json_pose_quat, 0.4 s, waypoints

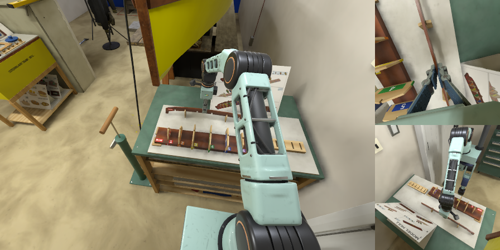R 660 147 89, 0 0 -100, 100 1 0, 5. Base. Head 9 52. Camera -4 147 772, 61 10 -78, 15 -99 0
{"arm": {"position": [0.660, 0.147, 0.089], "rotation": [0.002, 0.704, 0.710, 0.000], "gripper": 0.005}, "base": [0.000, 0.000, 0.000], "head": [0.154, 0.900]}

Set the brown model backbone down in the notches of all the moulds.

{"arm": {"position": [0.616, 0.147, 0.137], "rotation": [0.002, 0.705, 0.710, 0.001], "gripper": 0.000}, "head": [0.154, 0.898]}
